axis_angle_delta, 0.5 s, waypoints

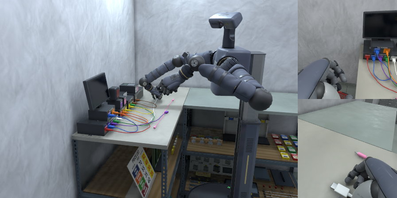R 503 -464 17, 2 -50 -87, -100 -4 1, 18, tips 15 24 124, 15 70 126, 6 44 74, -10 40 66, -22 39 60. L 400 360 289, 17 -47 -86, -94 -34 0, 15, tips 17 -26 106, 17 -69 108, 6 -43 74, -10 -40 66, -21 -40 59. Base. Camera 358 1631 636, 10 -95 -29, -99 -10 0

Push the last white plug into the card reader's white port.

right position: 0.0 0.0 -0.3; rotation: -0.04 -0.84 0.55 0.2; gripper: 1.4; thumb: 0.1 0.4 0.1; index: 0.0 -0.6 0.0; middle: 0.0 0.0 0.0; ring: 0.0 0.0 0.0; little: 0.0 0.0 0.1
left position: 0.1 -0.1 0.0; rotation: 0.67 -0.73 0.17 0.3; gripper: 1.5; thumb: 0.0 0.0 0.0; index: 0.0 0.0 0.0; middle: 0.0 0.0 0.0; ring: 0.0 0.0 0.0; little: 0.0 0.0 0.0
base: 0.0 0.0 0.0
